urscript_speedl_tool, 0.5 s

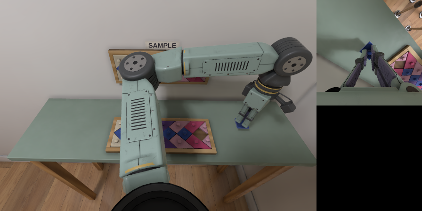R 309 432 328, 1 100 0, -77 1 -64, 10. Base. Camera 512, 0 74 67, 100 0 0

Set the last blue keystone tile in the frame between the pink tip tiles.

speedl(in_tool([-0.107, 0.190, 0.016, -0.01, 0.00, 0.94]), a=5)
rq_move(255)
set_base([0.000, 0.000, 0.000])
